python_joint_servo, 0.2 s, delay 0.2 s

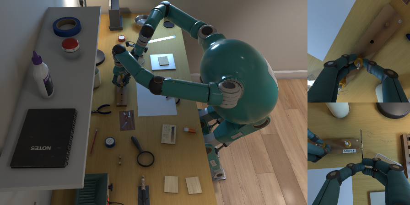R joints 111 79 -61 122 -100 88 -19, 537 -202 94, 37 0 -93, -2 -100 -1, 0, tips 0 4 134, 12 15 135, -12 14 135. L joints 126 19 -69 50 -93 95 90, 603 -82 45, 0 -1 -100, 85 53 0, 10, tips 0 16 144, 12 -11 146, -12 -10 146. Torso joints 279. Base. Camera 541 1232 1294, -6 -68 -73, -100 8 1
right.servo_j([1.943, 1.375, -1.059, 2.134, -1.746, 1.540, -0.324])
right.gripper.move(0.000)
right.move_thumb(0.000, 0.004, 0.134)
right.move_index(0.012, 0.015, 0.135)
right.move_middle(-0.012, 0.014, 0.135)
left.servo_j([2.196, 0.328, -1.208, 0.875, -1.631, 1.660, 1.579])
left.gripper.move(0.010)
left.move_thumb(0.000, 0.016, 0.144)
left.move_index(0.012, -0.011, 0.146)
left.move_middle(-0.012, -0.010, 0.146)
torso.move(0.279)
base.move(0.000, 0.000, 0.000)

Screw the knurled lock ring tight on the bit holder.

right.move_thumb(0.000, 0.021, 0.120)
right.move_index(0.012, -0.001, 0.126)
right.move_middle(-0.012, -0.001, 0.126)
left.servo_j([2.200, 0.336, -1.222, 0.880, -1.615, 1.656, 0.721])
left.gripper.move(0.000)
left.move_thumb(0.000, -0.011, 0.130)
left.move_index(0.012, 0.011, 0.134)
left.move_middle(-0.012, 0.011, 0.135)
